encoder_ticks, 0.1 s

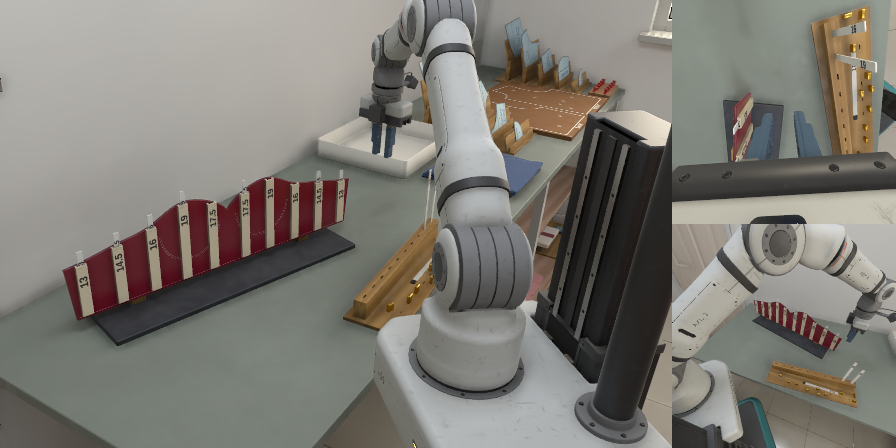R joints 98 45 70 0 64 -135, -26 -657 231, 0 -1 -100, -61 79 -1, 22. Torso joints 532. Base. Camera 461 682 768, -25 -85 -46, -97 26 4
3158,2562,2845,2051,2779,511,22,532,0,0,2048

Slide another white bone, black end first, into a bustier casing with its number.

3208,2524,2880,2052,2782,392,22,532,0,0,2048
